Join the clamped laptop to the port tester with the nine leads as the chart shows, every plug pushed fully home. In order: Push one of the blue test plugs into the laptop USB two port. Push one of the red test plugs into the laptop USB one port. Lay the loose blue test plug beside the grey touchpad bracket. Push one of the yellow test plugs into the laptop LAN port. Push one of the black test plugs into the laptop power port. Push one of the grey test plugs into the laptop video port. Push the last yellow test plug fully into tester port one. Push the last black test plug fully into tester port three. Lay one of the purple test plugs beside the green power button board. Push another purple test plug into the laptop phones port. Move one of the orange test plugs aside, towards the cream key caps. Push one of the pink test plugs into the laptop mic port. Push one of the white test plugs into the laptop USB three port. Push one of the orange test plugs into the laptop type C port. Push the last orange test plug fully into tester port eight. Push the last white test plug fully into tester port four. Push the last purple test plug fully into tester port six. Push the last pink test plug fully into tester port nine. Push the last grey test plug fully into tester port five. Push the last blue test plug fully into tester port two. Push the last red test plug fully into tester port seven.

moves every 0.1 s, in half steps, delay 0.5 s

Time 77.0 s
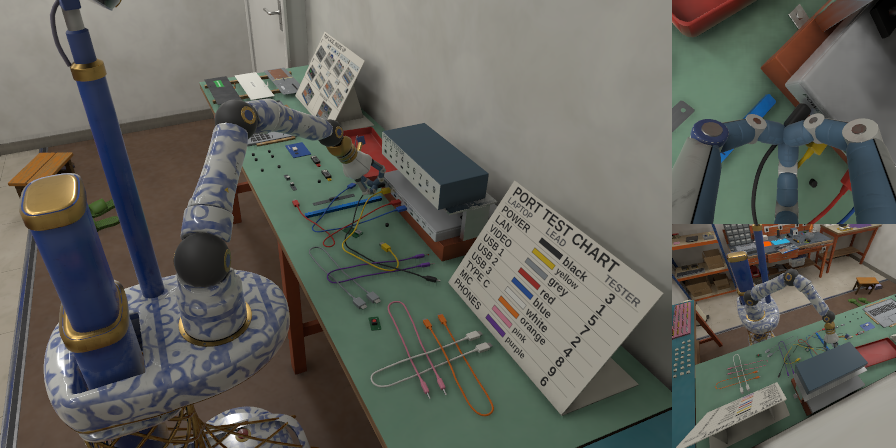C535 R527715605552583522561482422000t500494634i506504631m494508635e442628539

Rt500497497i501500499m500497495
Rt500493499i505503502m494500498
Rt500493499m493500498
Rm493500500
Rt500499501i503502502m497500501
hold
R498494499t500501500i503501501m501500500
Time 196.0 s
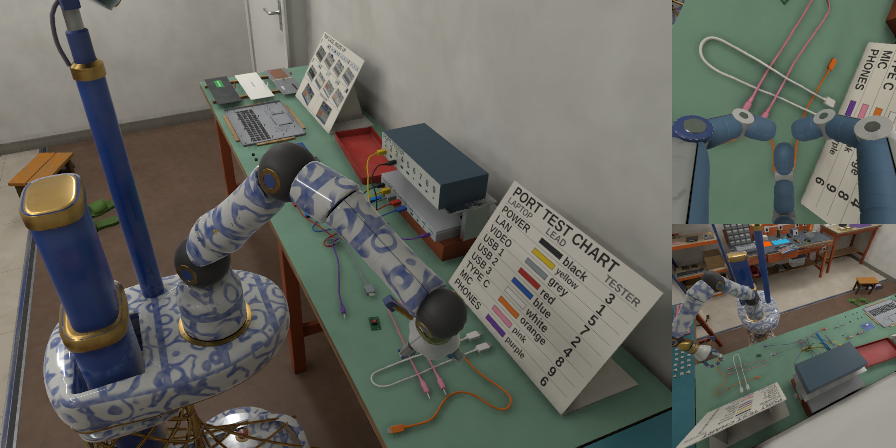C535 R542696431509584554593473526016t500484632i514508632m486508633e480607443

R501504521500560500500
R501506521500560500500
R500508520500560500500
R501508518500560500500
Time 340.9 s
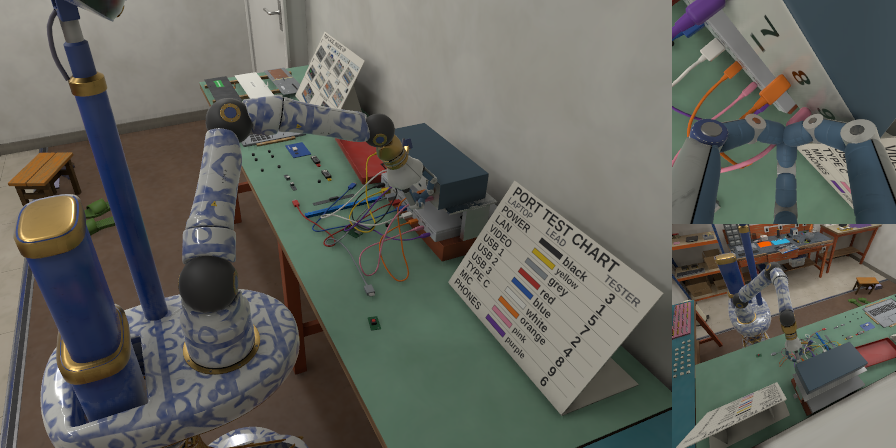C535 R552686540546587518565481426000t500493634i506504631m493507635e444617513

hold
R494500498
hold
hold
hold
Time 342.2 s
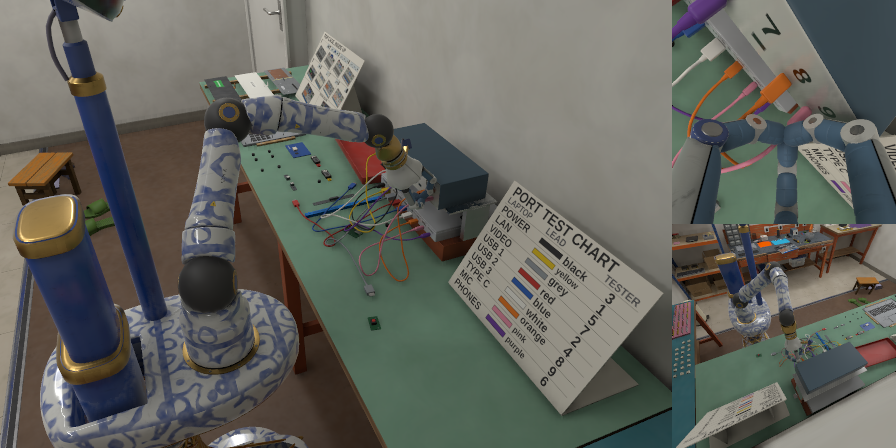C535 R552686540547586519565481426000t500494634i506504632m494507635e444617513

hold
R504500501
hold
hold
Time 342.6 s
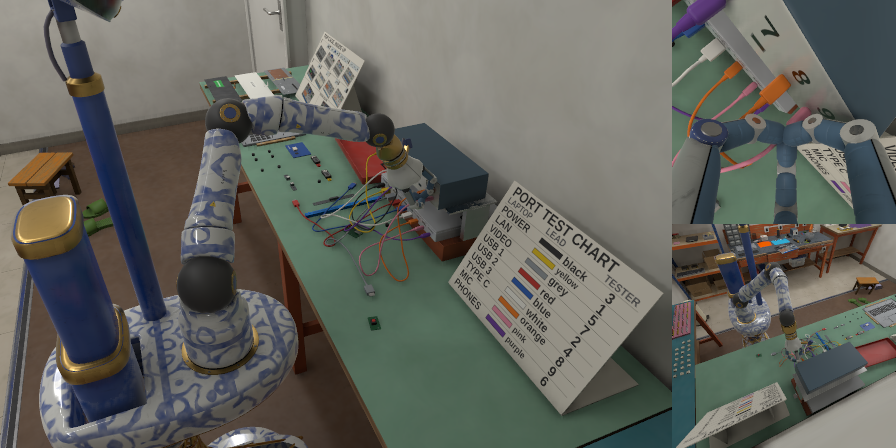C535 R552686540546587519565481426000t500493634i505504632m493507635e445617513

R502500501
R500500500
hold
Rt500520483i479487478m524483473
Rt500516487i483489484m520485479
Ri483490484
hold
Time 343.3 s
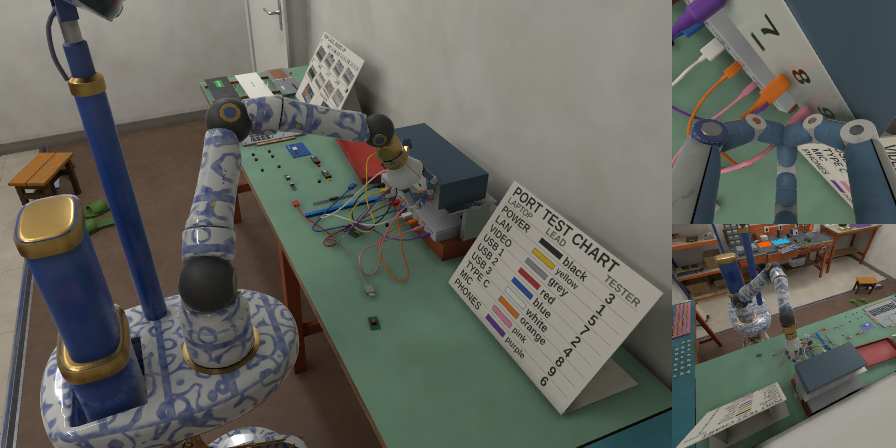C535 R552686540547586519565481426000t500493634i506504632m493507635e444617513

Rt500511490i488493489m514488485
Rt500501495i498498496m504495493
Rt500494498i505502500m496499497
Rt500493499i506503501m495500498
Rt500494500m494500499
Rt500497501i504503502m495501500
Ri503502501m498500500
R500496500t500501500i503502501
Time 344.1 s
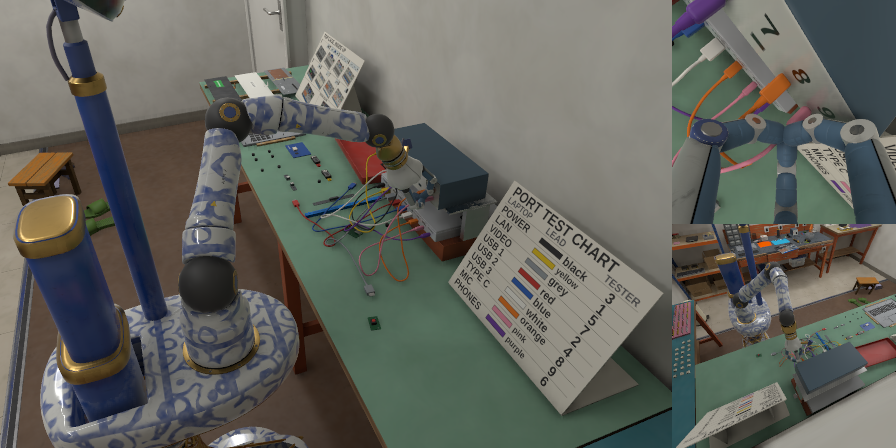C535 R552686540547586519565481426000t500493634i506504632m493507635e444617513

R498488499m501500500
R495478496t500498500i505503501m499501500
R489464494i505503501
R484456495i502501500
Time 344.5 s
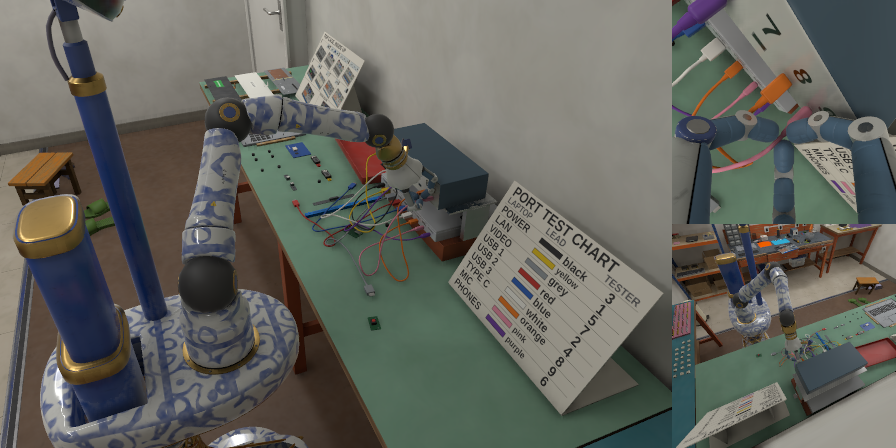C535 R552686540547586519565481426010t500486632i510506632m488506632e444617513

R482456494i499500500
R485464493
R492478494
Ri499499500
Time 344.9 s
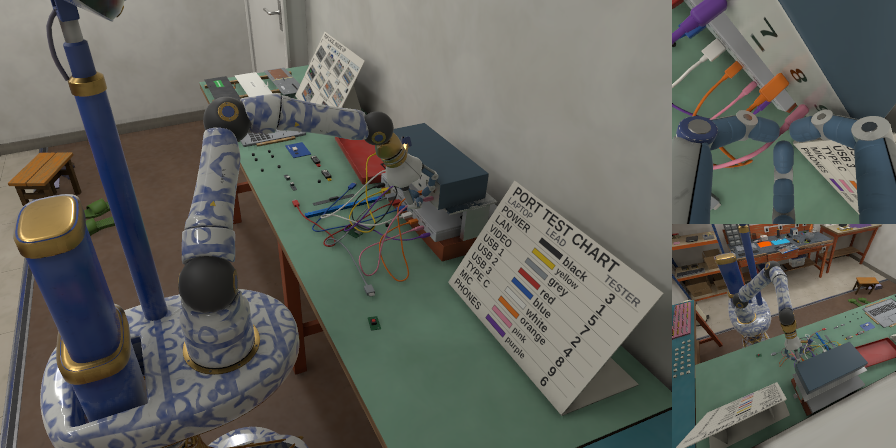C535 R551684540547586519565481426012t500487632i513507633m488507632e443616512

R500500500
hold
R500498497498502499500
R493496479498512499500
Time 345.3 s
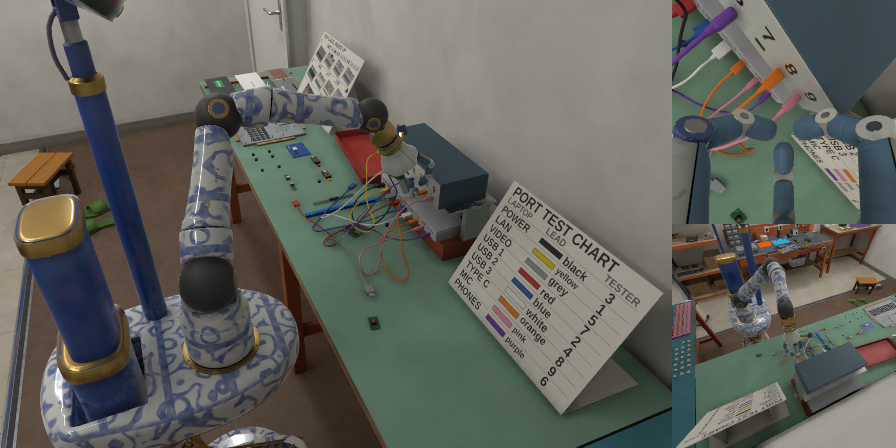C535 R548675538547586519565481426016t500484633i514509633m486508632e440612509

R482494458498522499500
R473492433498534499500e453512509
R468492417498546499500e445522515
R466498410497554498500e448534525
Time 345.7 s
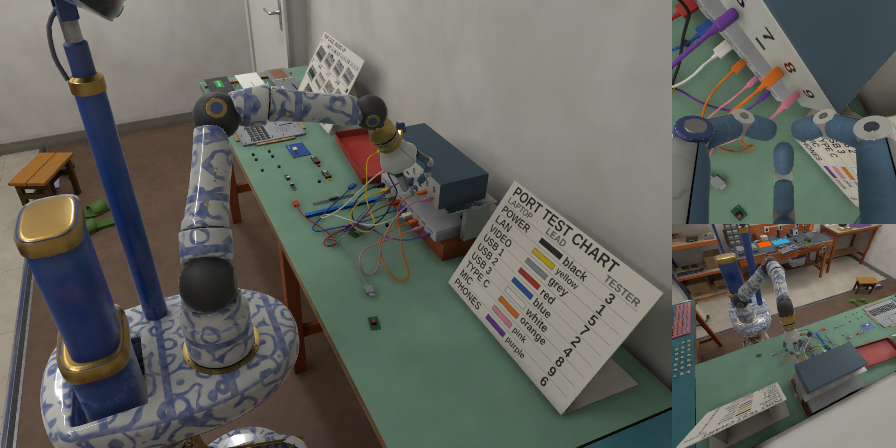C535 R548674538547586519565481426015t500484633i513508633m486508632e439612509

R468506411496558499500e457546532
R473516421496558499500e474556540
R478524427496558499500e488564544
R482528432496560499500
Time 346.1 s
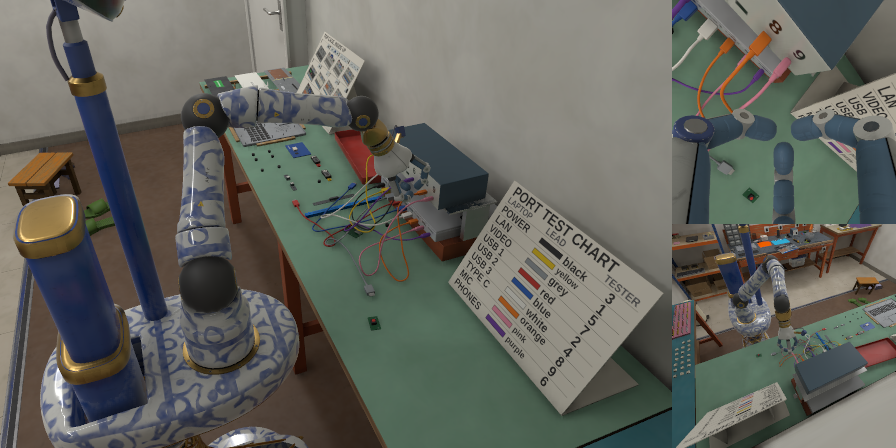C535 R544673528550586509550480416015t500484633i513508633m486508632e433613509

R484532436494560501500
R485534438494558501500
R484536439496558502500
R481548440496558502500
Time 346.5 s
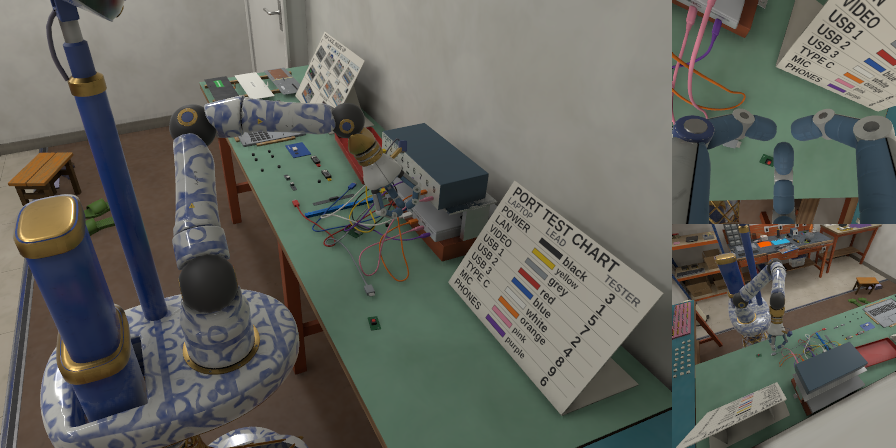C535 R537675510551585488513478403015t500484633i513508633m486508632e424620515

R481562447496556502500
R479580466496548502500
R478596483499536502500
R478604496499524502500e504568518
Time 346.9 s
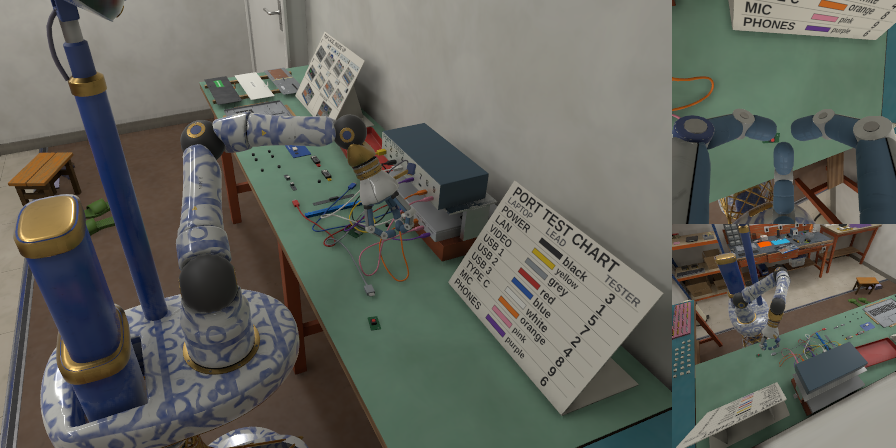C535 R533681496541584466473476407015t500484633i513508633m486508632e426633523

R478602506499518502500
R476590524500514500500
R476572540500508500500
R475546552502504501500
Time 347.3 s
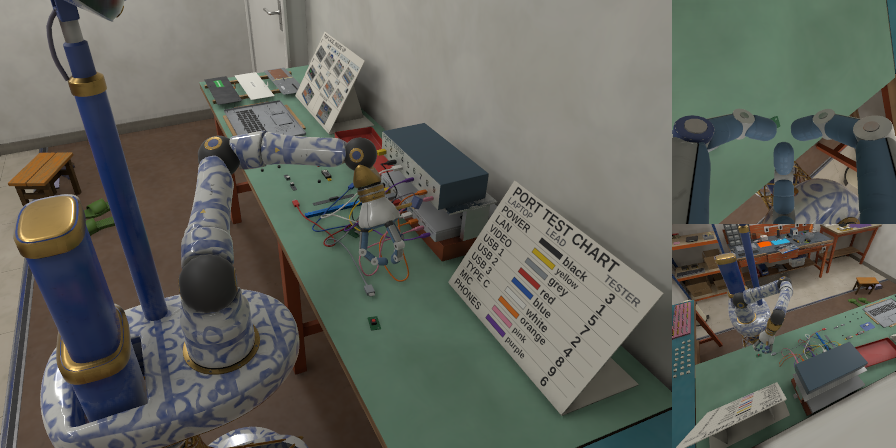C535 R529696486525584451441473424015t500484633i513508633m486508632e432646529

R477524556502502501500
R478510557
R480506555e486512499
R482504552e486512499
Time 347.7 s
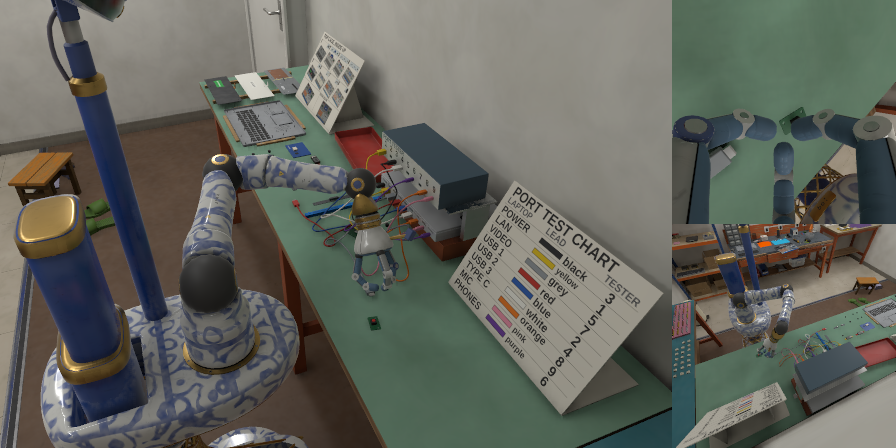C535 R524714488519583448432473432015t500484633i513508633m486508632e432659532

R486504545
R490502525
hold
R500500500
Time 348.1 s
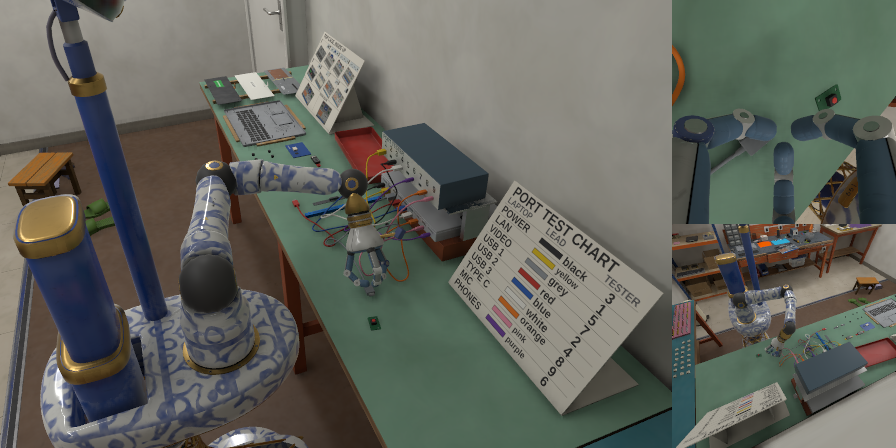C535 R519721501518583448431473433015t500484633i513508633m486508632e427663532

hold
R500502500500502500500
R500514500502506501500
R500528500502510501500
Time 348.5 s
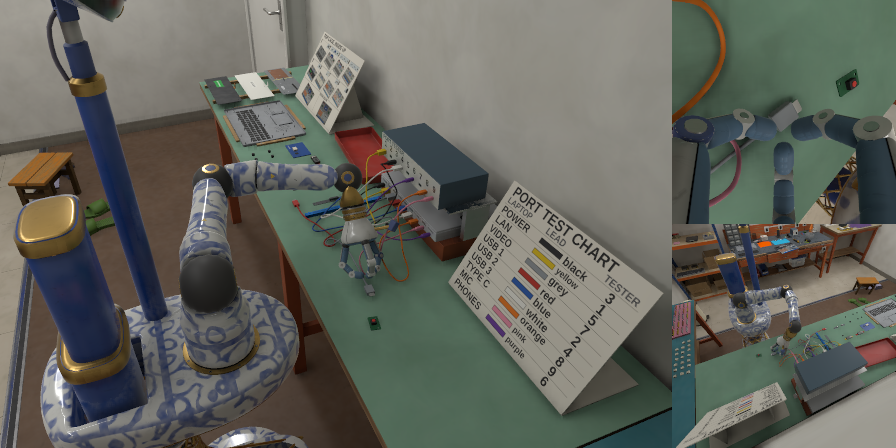C535 R517721508518583448431473433015t500484633i513508633m486508632e424665532

R501534496
R502532494
R501520496
hold
hold
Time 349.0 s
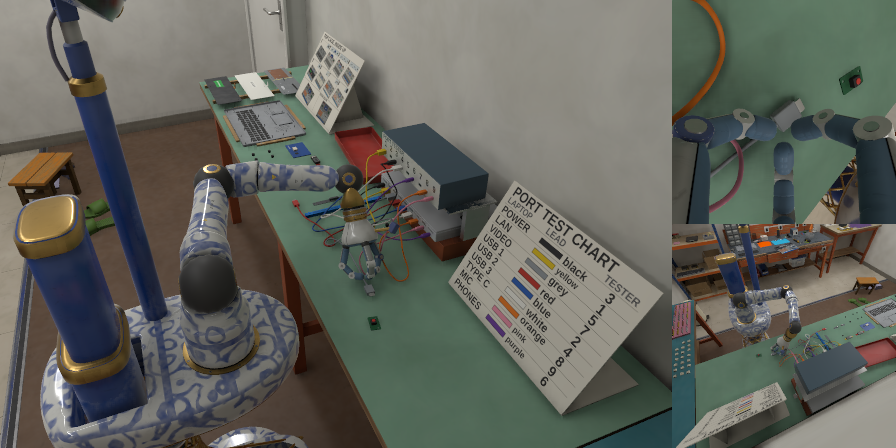C535 R517723508516584448429473435015t500484633i513508633m486508632e425665532

R500506497499500502500t500505501i495497500m503498501
hold
Rt500505500m504497500
Rt500505500i499500500m504497500
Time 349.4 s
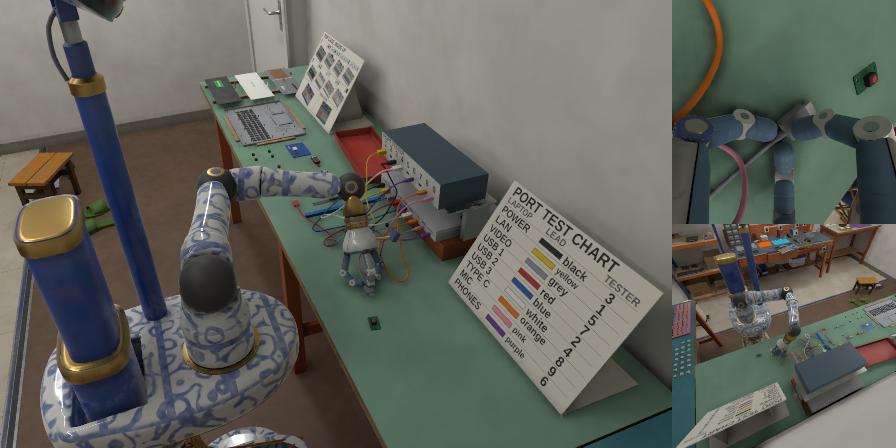C535 R517728508515584448428473436015t500485632i513508633m487508632e427668532

Rt500506499m505497499
Ri499500499
R500504497m500500499
Rt500504497i493496496m505496496
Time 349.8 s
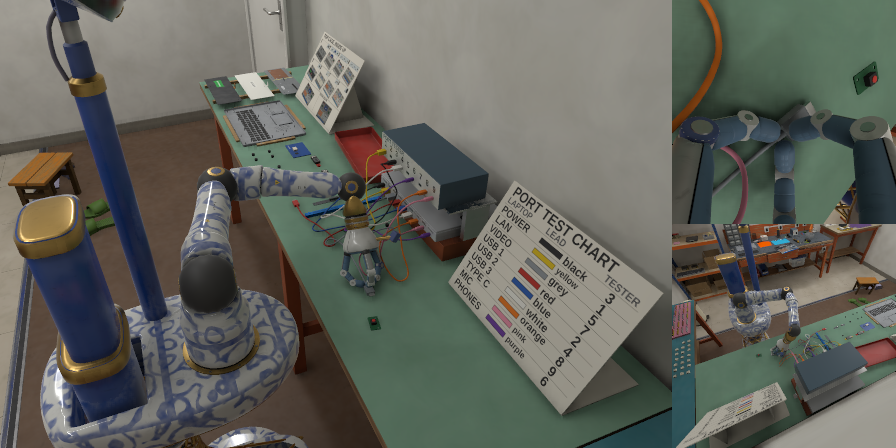C535 R517728508515584448428473436010t500488633i512507633m489507633e427668532

hold
hold
R501500496
R501494496
R501486498
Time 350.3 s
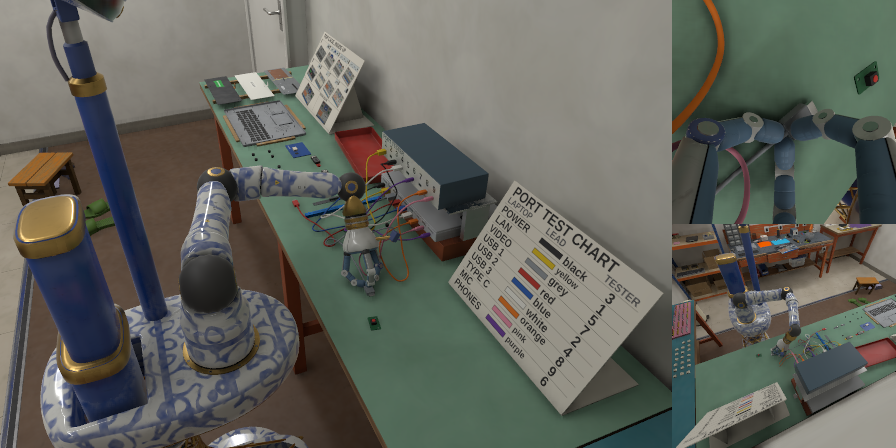C535 R517728508515584448428473436007t500491633i513508633m491506633e427668532

R500480500
R500476500t500505497i498499499m507495495
R500476500
R500480500t500506496i497498498m508494494
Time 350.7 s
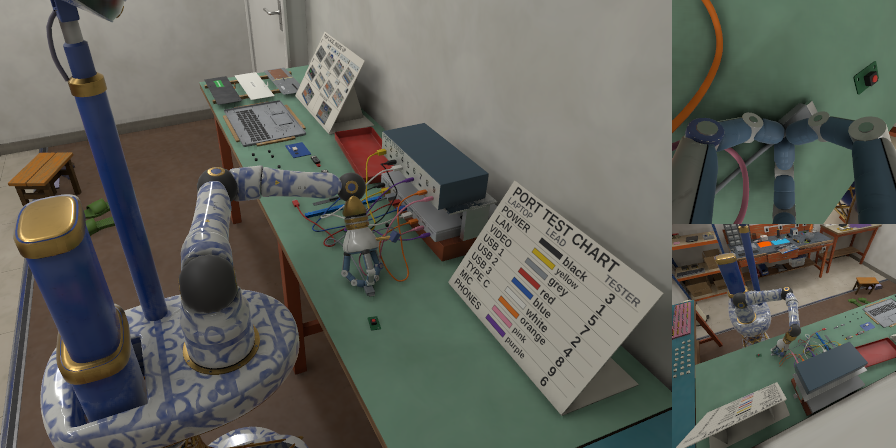C535 R517728507514584448428473436003t500491633i509505630m492505633e427668532

Rt500507495i496498497m509494493
Ri495497497m509493493
Rt500508495m510493492
Rt500508494i494496496m511492491
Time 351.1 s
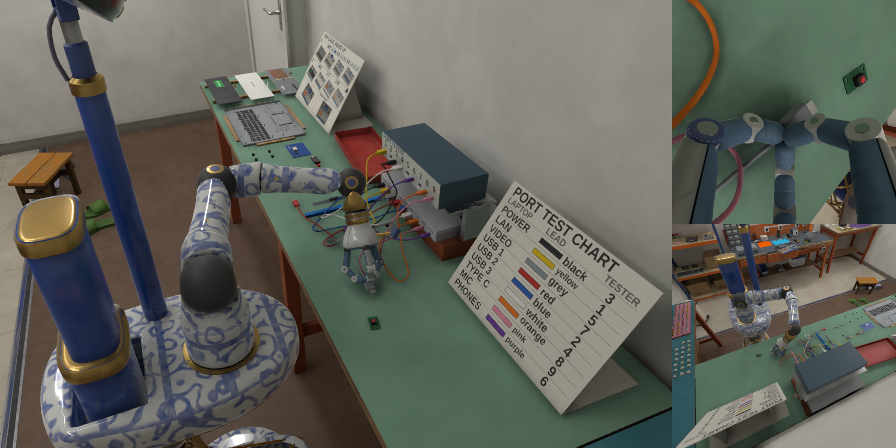C535 R517724507514584448428473436001t500492633i507504630m492506633e427666532

Rt500509494e499520502
Rt500510493i493496495m512491490e499532502
Ri492495494m513491489e499542502
R491498495
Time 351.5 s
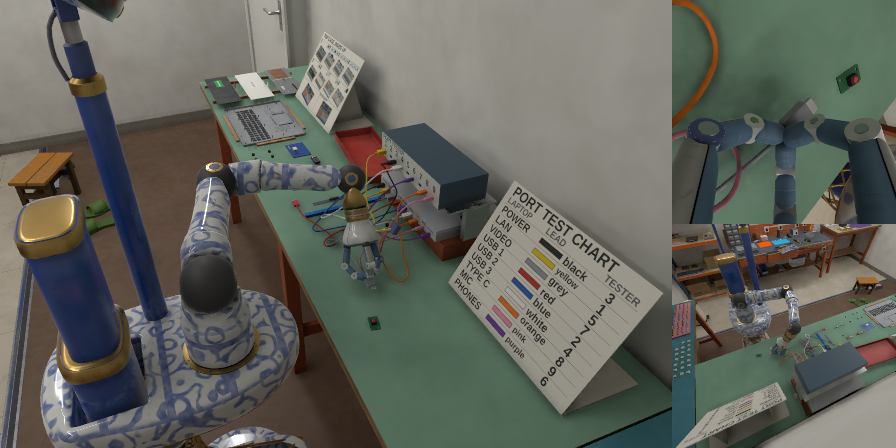C535 R517722507514584448428473436001t500492633i506504629m493506633e427664532

R473492486t500511492i491494493m514490488
R450486476t500512491i490494492m515489487e451506492
R431476471e428504485
R420464476500496500500t500513490i489493490m516488485
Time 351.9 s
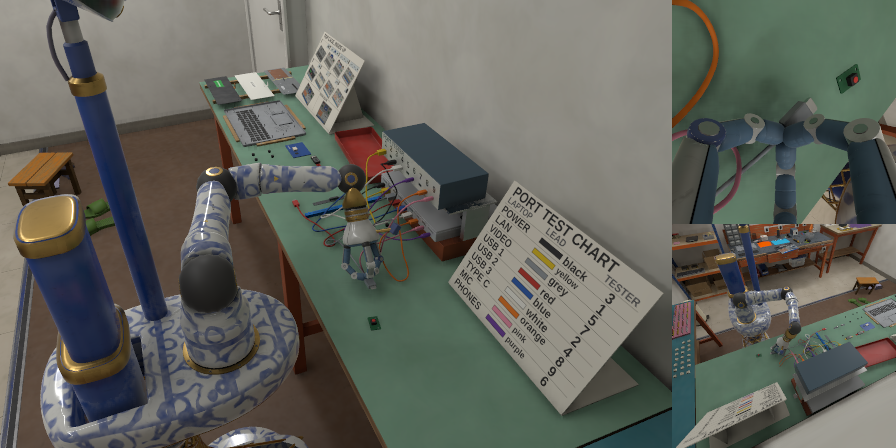C535 R517722507515584448428473436000t500492633i506504630m493506633e427668532

R417450489499490502500i488493490m517488485
R424438509497482500500t500514489i488492489m518488484
R437426529497478500500i487492489m518487483e426472465
R447422542499476502500t500515488i486492488m519487482e442466467
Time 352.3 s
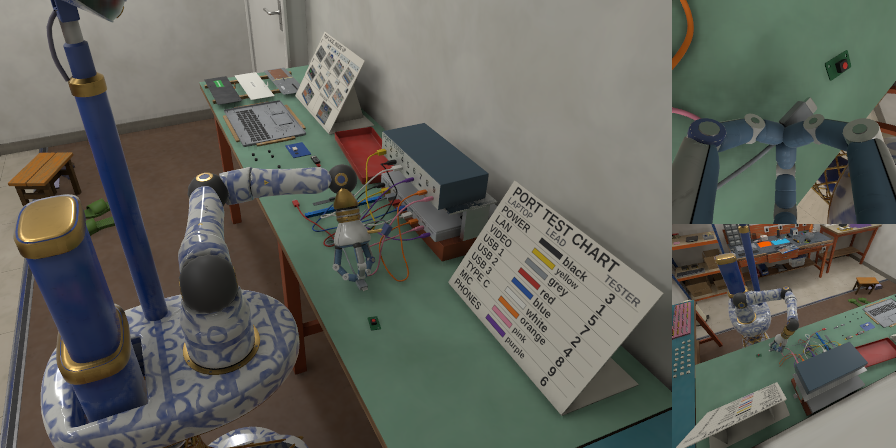C535 R510720504515584448428473436000t500493633i506504630m493506633e421671531

R456420550499474502500i486491487m519487481e457464471
R464420553497470500500t500516487i485491486m520486480e467466474
R471418556497468500500e475490483
R479420560499466502500t500517486i484490485m521486479e488502493
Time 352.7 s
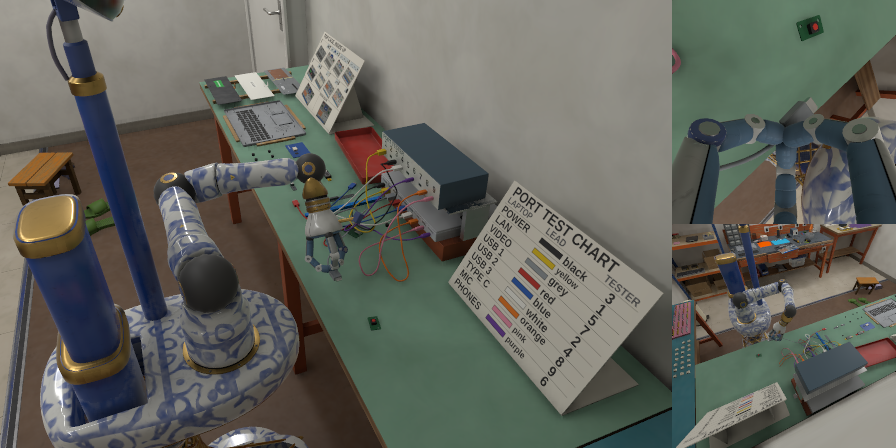C535 R495711503519584449433474431000t500493633i506504630m493506633e403667525

R488424564499462502500i483490484m522485478e500498500
R495426568499460502500e506476499
R503428571500458500500t500518484i482489482m523485476e505462497
R510432571500456500500
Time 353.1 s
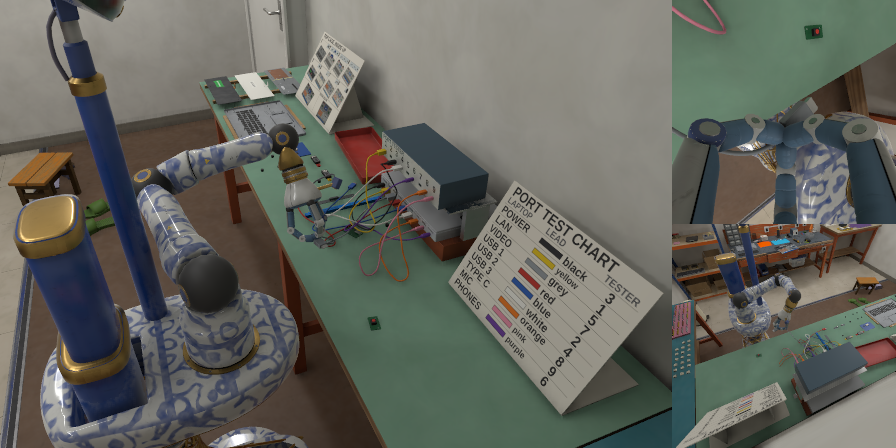C535 R485693515530584454450473417000t500493633i506504630m493506633e392660519

R519440570500454500500t500519483i481489481m524484474
R530452566500452500500
R539464564500450500500t500520482i480488479m525483472
R548476558501450498500
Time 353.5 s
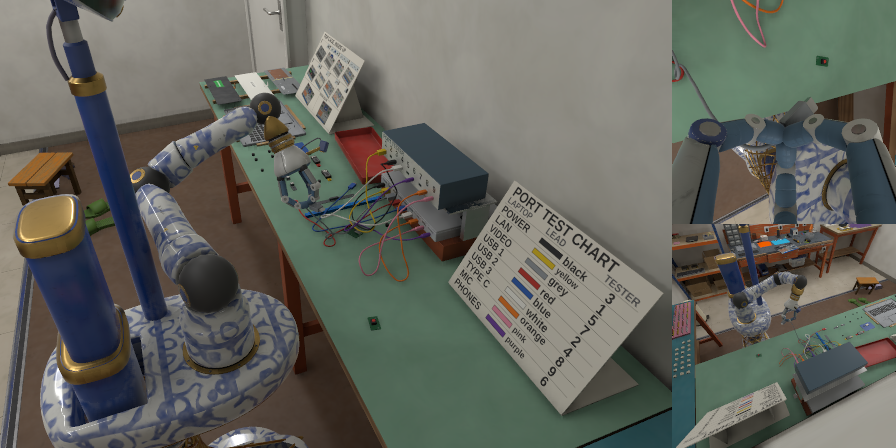C535 R483677529541584463474472407000t500493633i506504630m493506634e391658518

R558490553501450498500
R563504549501452498500
R571516548503452500500e537476508
R576526546503456500500
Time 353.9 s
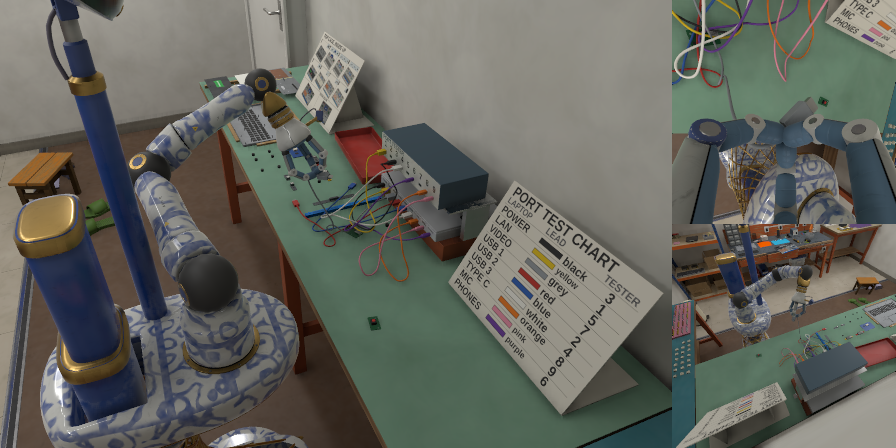C535 R488666543550584478506471404000t500493633i506504630m493506634e394649517

R578534540503462500500
R571542535501468498500
R568546530501476498500
R560546527503482500500
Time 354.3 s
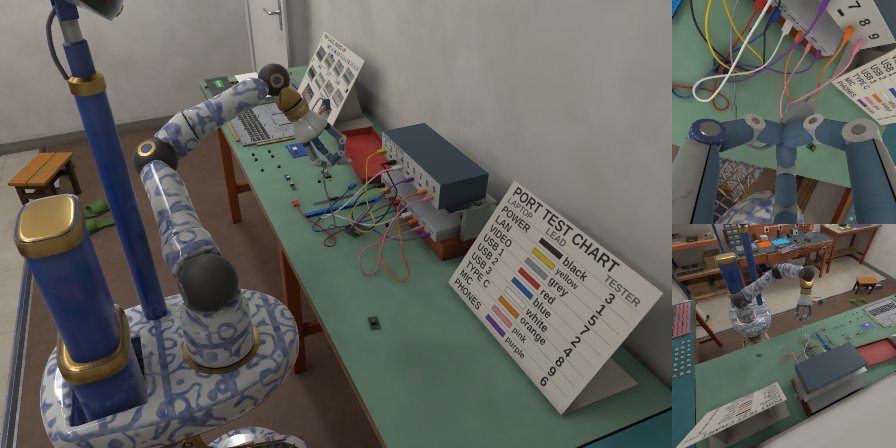C535 R500665555555584496538471412000t500493633i506504630m493506634e399641518

R551540519503486500500e536508516
R534530511
R516514505501496498500
R504504501t500519483i481489481m524484474
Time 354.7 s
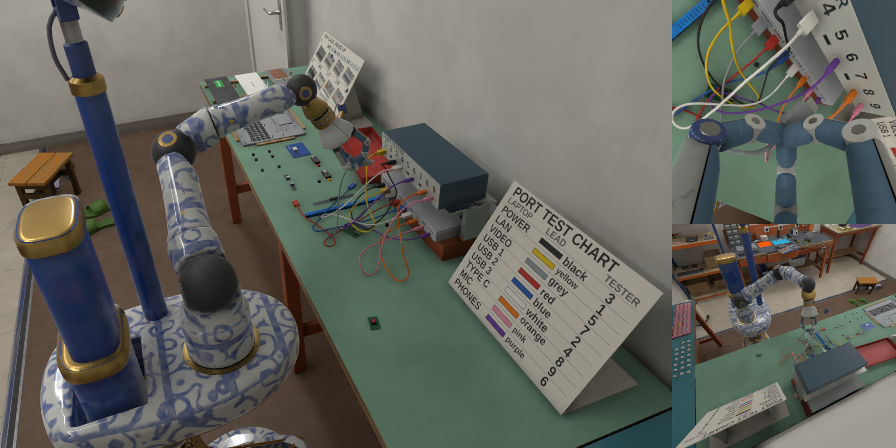C535 R515672563554584509559471424000t500493633i506504630m493506634e409637521

Rt500516487i485491486m520486480
Rt500515488i486491487m519486481
hold
hold
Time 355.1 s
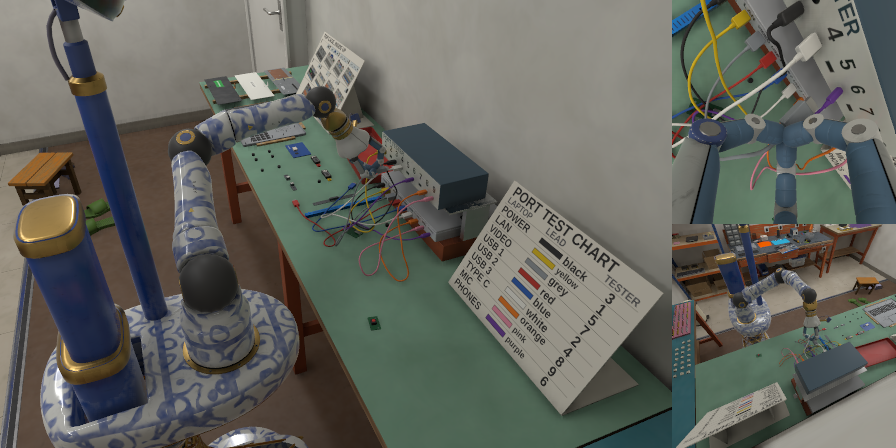C535 R524679567553584514564471429000t500493633i506504630m493506634e418638524

hold
R512508504504500501500
R525516510509502502500
R539522515512502501500
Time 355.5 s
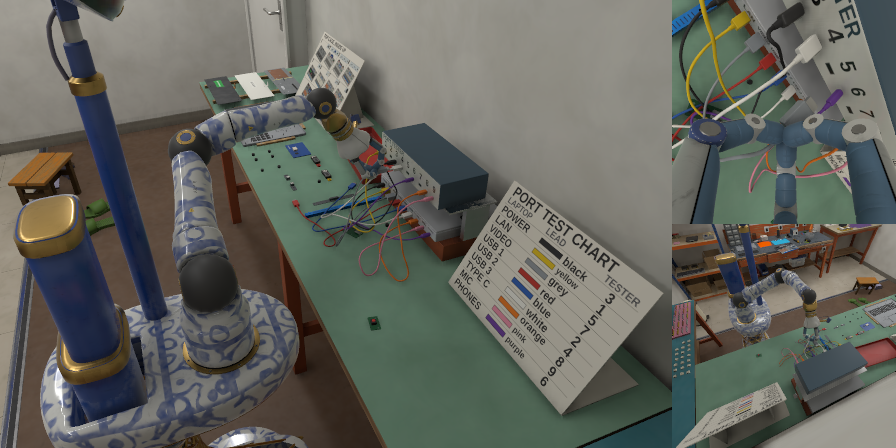C535 R524680567553583514565471429000t500493633i506504630m493506634e418639524

R545526517512502501500
R540520516t500517486i484490484m521485478
R533514513504500501500t500519484i482489482m523484475
R517506508m522485476
Rt500515488i486491487m519486481
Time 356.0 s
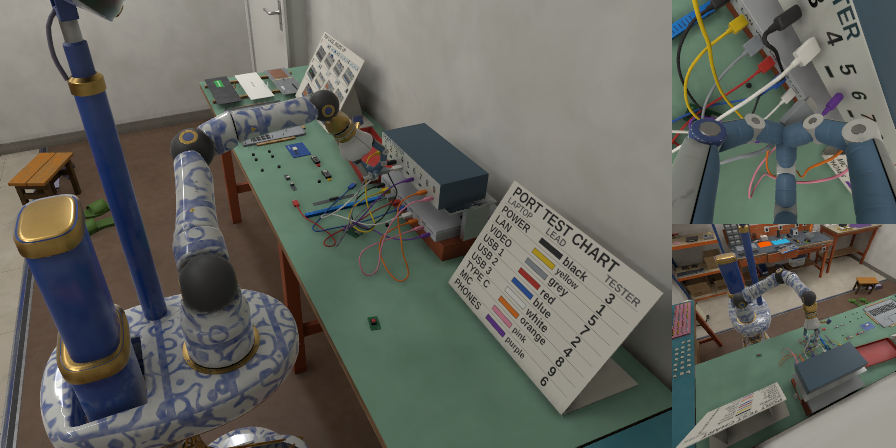C535 R527681568553583516564474428000t500493633i506504631m493506634e420639524

R500498500
hold
hold
hold
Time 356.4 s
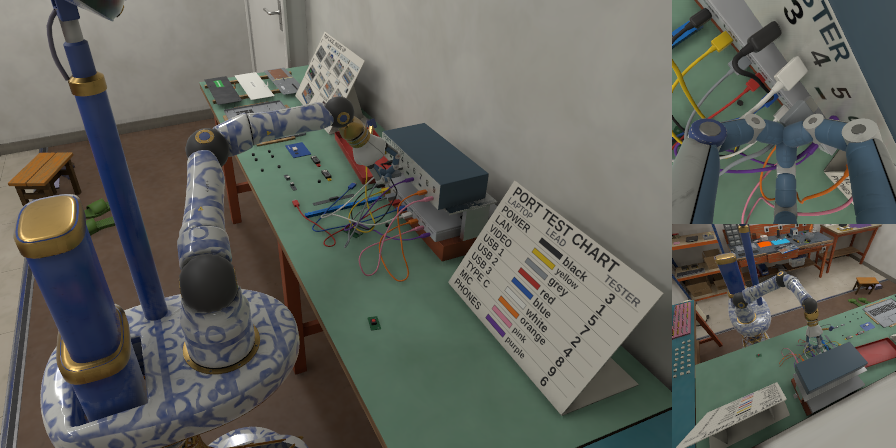C535 R534685571552583520564477426000t500493633i506504630m493506634e427640526

R503498500496500499500
R507498501491500498500
R509500502
R509502502
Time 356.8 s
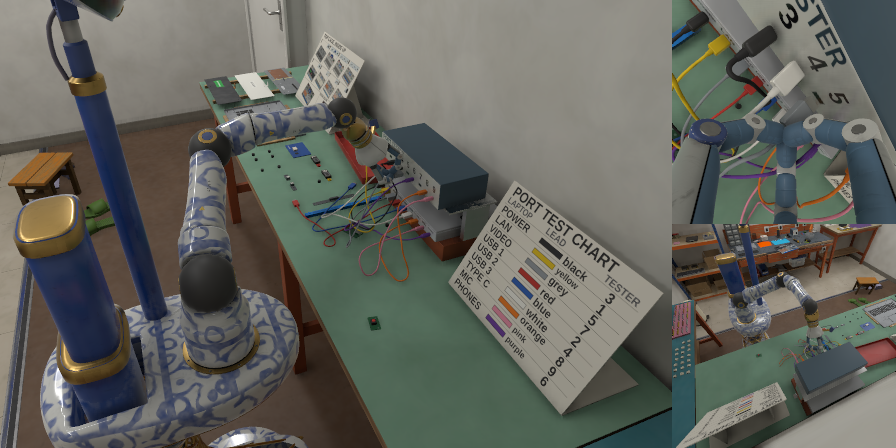C535 R536686571552583521564478426000t500493634i506504631m493506634e428640526

R508504499
R508504499
R509502502
R512500504t500516487i484491486m520486480e512510504
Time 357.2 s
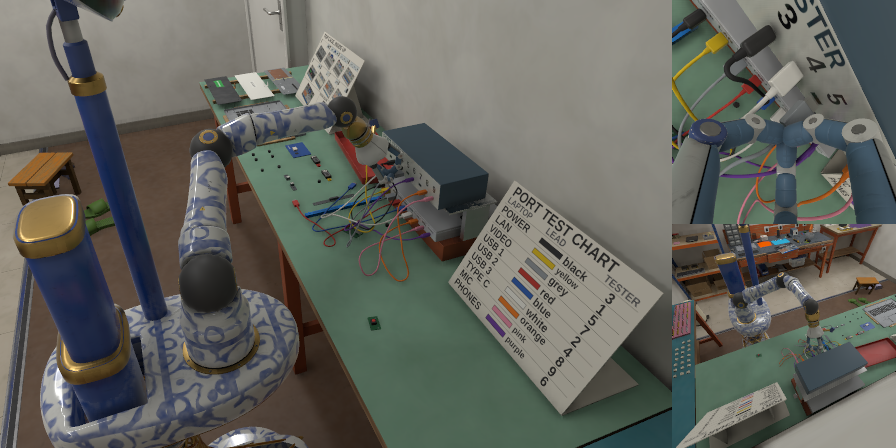C535 R536686571553583518564476427000t500493634i506504631m493506634e429640527

R513500505t500518485i482490483m522485477
R516500505t500520483i481489480m524484473
R516500505t500521482i480488479m525483472
R518500506
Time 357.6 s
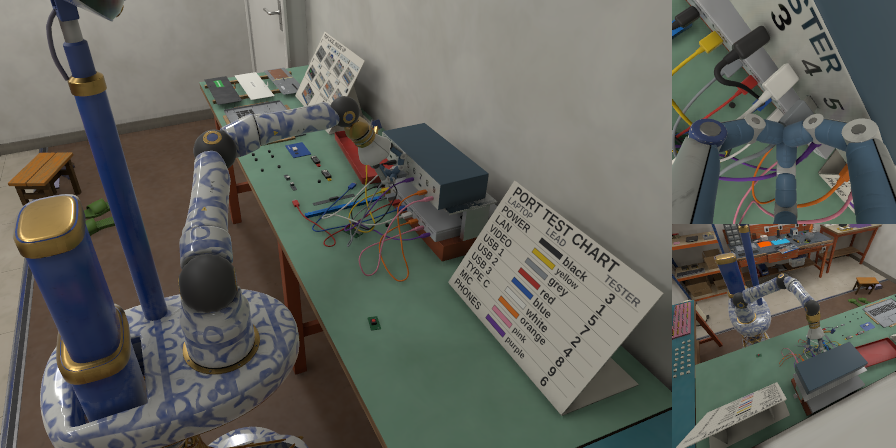C535 R538686571553583518564475427000t500493634i506504631m493506634e431641527

R518500506
R502500501
hold
hold
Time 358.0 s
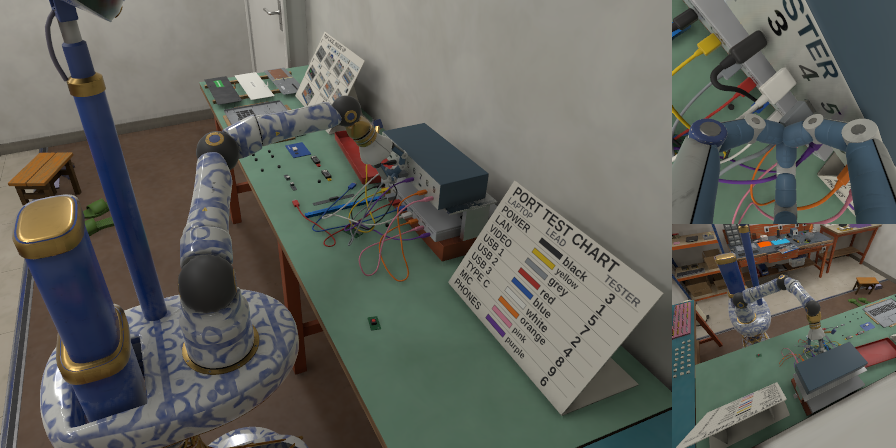C535 R539686572553583517564475427000t500493634i506504631m493506634e432642528

R503500500
hold
hold
R501500498
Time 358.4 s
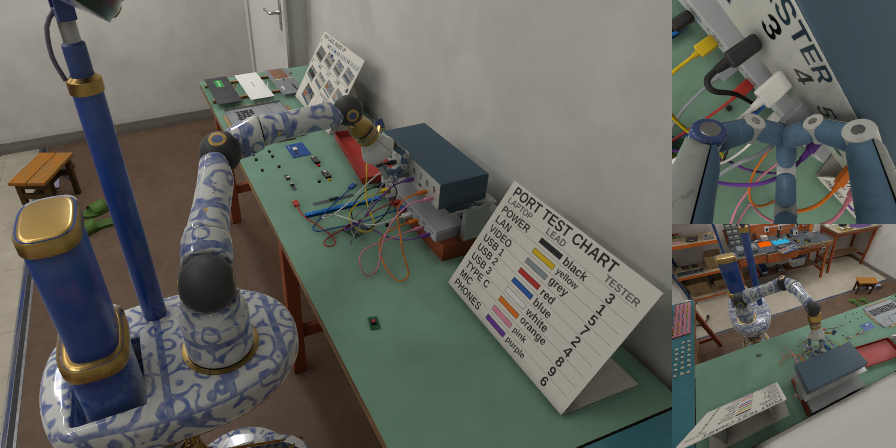C535 R540686572553583517564475427000t500493634i506504631m493507634e433642528

R498500499
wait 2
Rt500518484i481489481m523484475
Rt500509491i490494491m513489486
Rt500498497i501500499m500497496
Rt500494499i506503502m495500499
R498500499t500493499m494500499
Rt500494500
Rt500495501m498501500
Ri502502501
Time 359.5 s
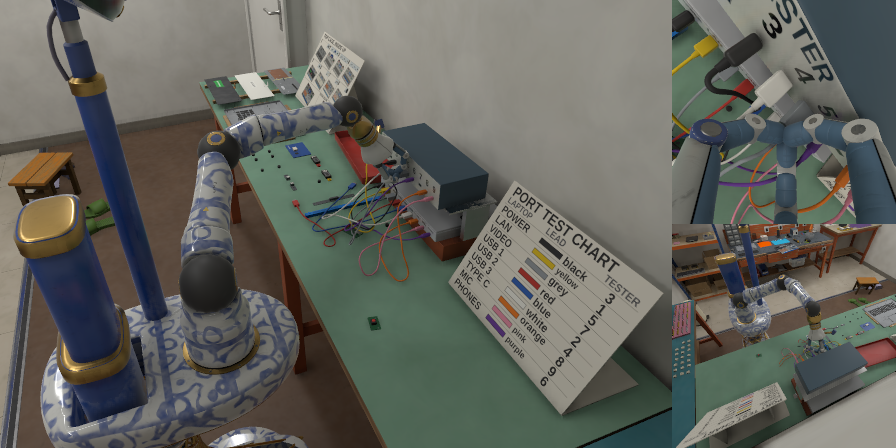C535 R540686572553583518564475427000t500493634i506504631m493507634e433642528

R497494500i503502501
R496484499i503502502
R491470498t500495501i503502501m498501500
R487458495t500497500i502501500
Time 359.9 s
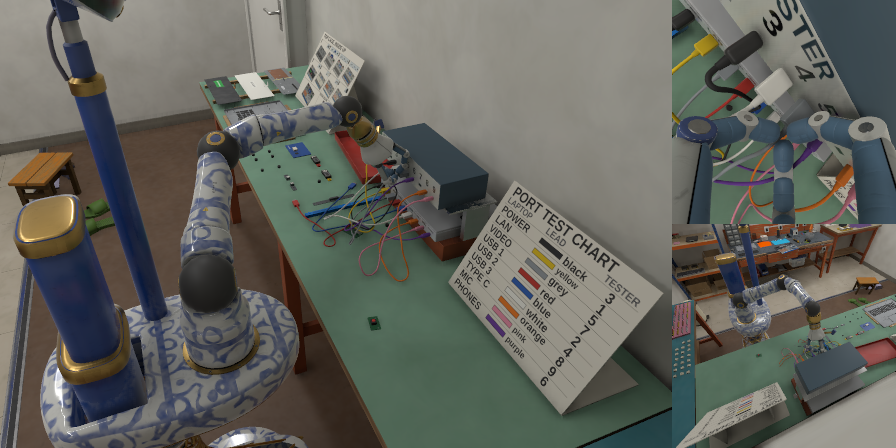C535 R540686572553583518564475427009t500487632i510506632m488506633e432642528

R485454493t500499500i501500499
R484458495t500502499
R488470496t500502500
hold
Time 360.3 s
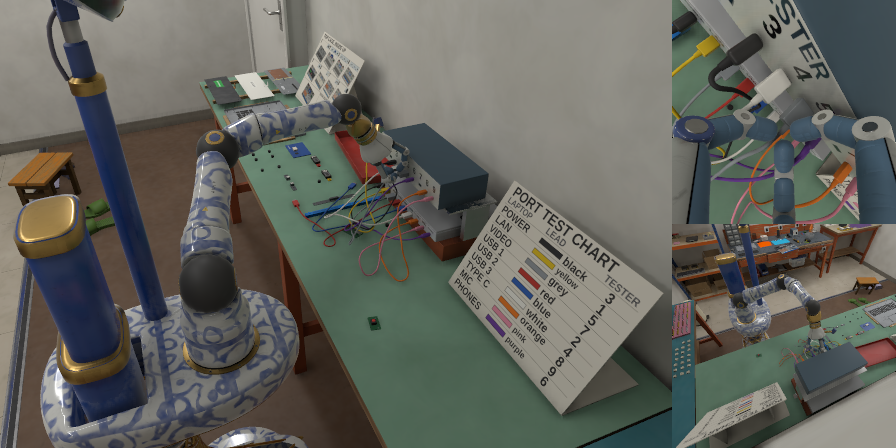C535 R539684572553583518564475427013t500484633i513508633m488507633e432641527

hold
R500500500
hold
hold
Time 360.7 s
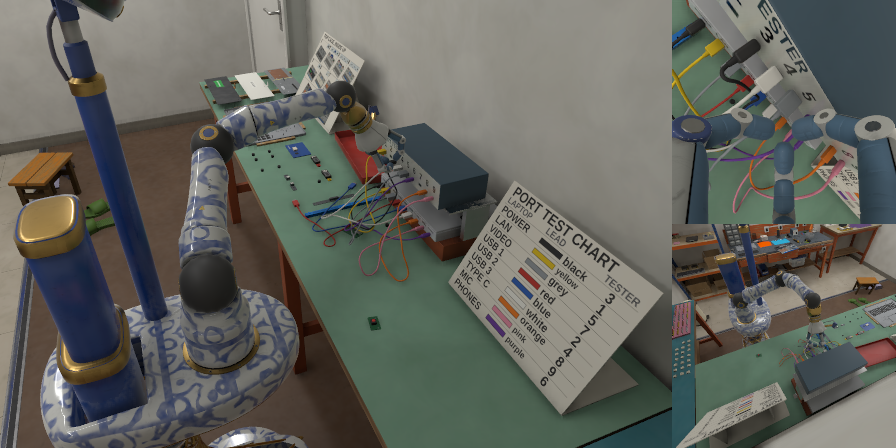C535 R536675571553583518564475427016t500483633i514508632m487508633e430637525

hold
hold
R495502506500498500500
R469512529497486500500
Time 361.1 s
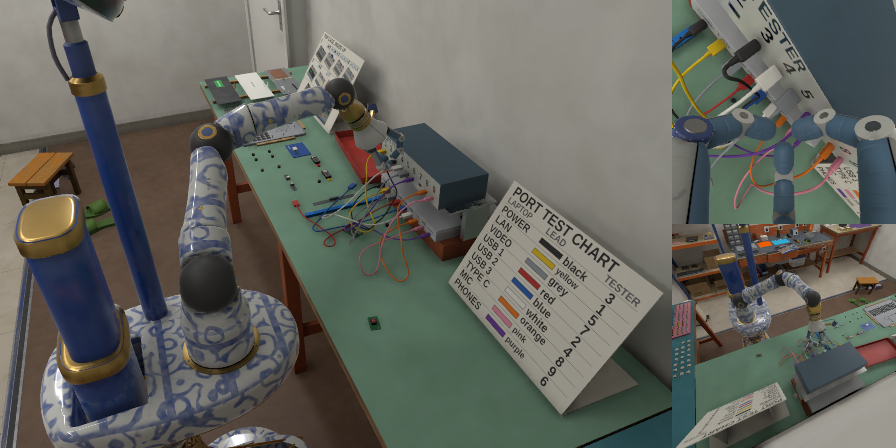C535 R535675571553583518564475427016t500484633i514508632m487508633e430636525

R421528572496464502500e470478487
R363538614493442502500e451460472
R316536635497428500500e442448460
R300528626498428499500e445452457
R321514596501440498500e457462464
R386504555503462500500e476476476
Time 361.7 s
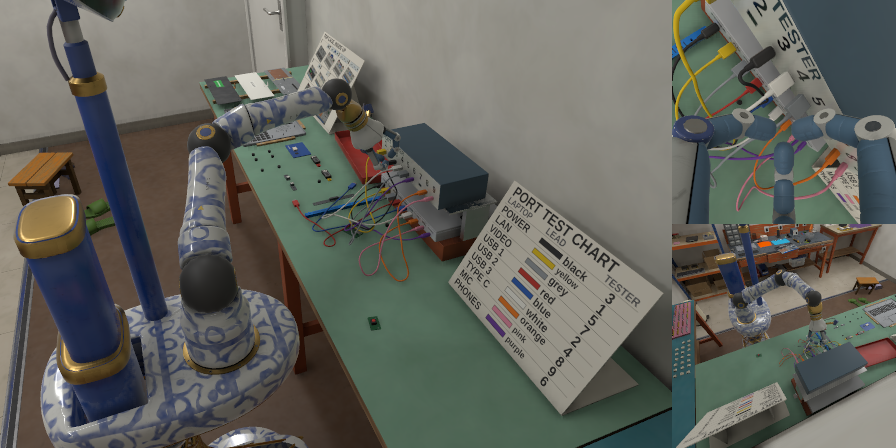C535 R531676575551583520568474432016t500484633i514508632m487508633e429636525

R451500520
R492500504
hold
hold
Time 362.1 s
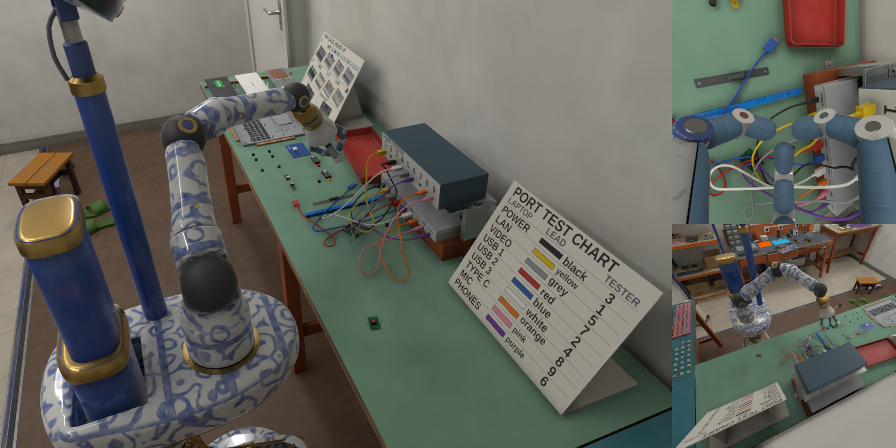C535 R494684602537584539592472472016t500484633i514508632m486508633e417627518

hold
hold
R501500498
hold
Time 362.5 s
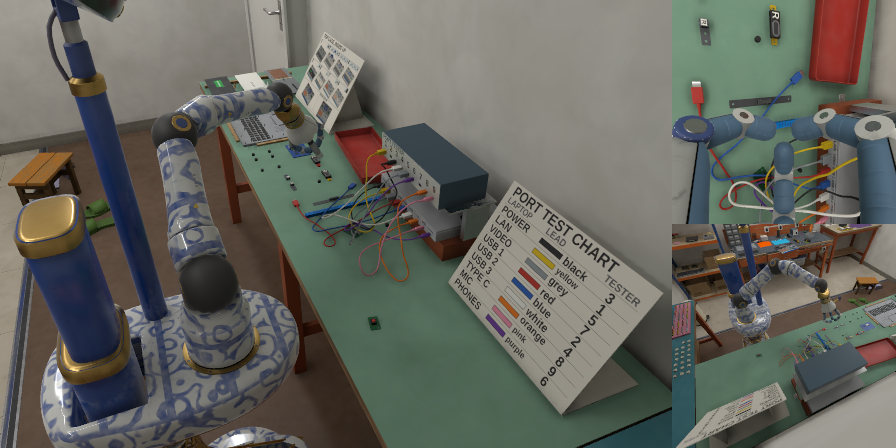C535 R484684607533584544594472482016t500484633i514508632m486508633e414625515

hold
R513520505
R528544509
R545570517
R552584521
R558594523
R557592522502498501500
